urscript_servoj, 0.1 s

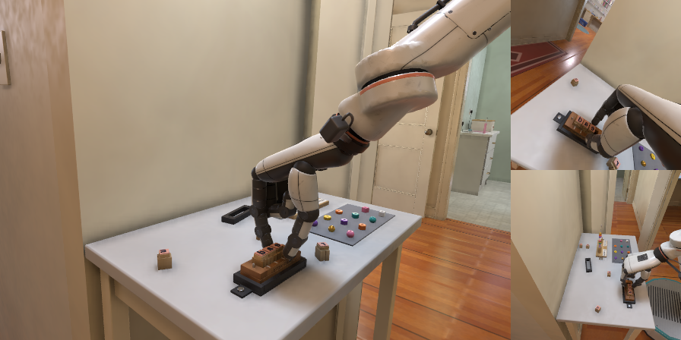R joints -48 8 124 -69 29 81, 480 364 52, 5 2 -100, 98 20 5, 10, tips 22 44 177, 22 88 179, 9 64 92, -15 60 81, -31 59 74. Torso joints 473. Camera 106 703 277, 78 -60 -21, -60 -80 3
servoj([-0.8335, 0.1480, 2.1728, -1.1982, 0.5041, 1.4150])
rq_move(235)
set_thumb([0.022, 0.044, 0.177])
set_index([0.022, 0.088, 0.179])
set_middle([0.009, 0.064, 0.092])
set_ring([-0.015, 0.060, 0.081])
set_little([-0.031, 0.059, 0.074])
set_torso([0.473])

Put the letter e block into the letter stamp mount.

servoj([-0.8378, 0.1343, 2.1593, -1.1616, 0.5436, 1.3749])
rq_move(215)
set_thumb([0.022, 0.035, 0.177])
set_index([0.021, 0.098, 0.178])
set_middle([0.009, 0.063, 0.099])
set_ring([-0.015, 0.060, 0.085])
set_little([-0.031, 0.059, 0.078])
